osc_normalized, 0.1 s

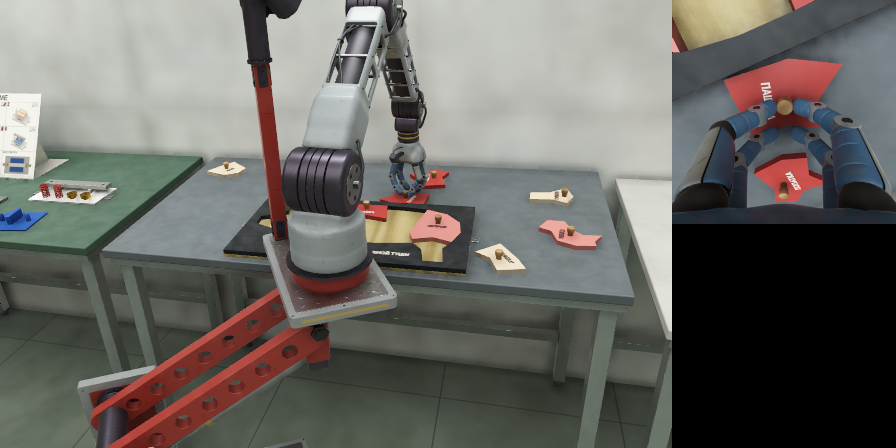R 619 474 33, 1 0 -100, -65 76 0, 15, tips 18 -14 147, 18 17 146, -18 15 147, -18 -14 147. Base. Camera 50 -1024 739, 20 87 -45, 97 -25 -6

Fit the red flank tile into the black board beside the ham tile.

[0.000, 0.000, 0.000, 0.000, 0.000, 0.000, 0.77, 0.000, -0.030, 0.001, 0.000, 0.028, 0.001, 0.000, -0.010, 0.000, 0.000, 0.010, 0.000, 0.000, 0.000, 0.000]
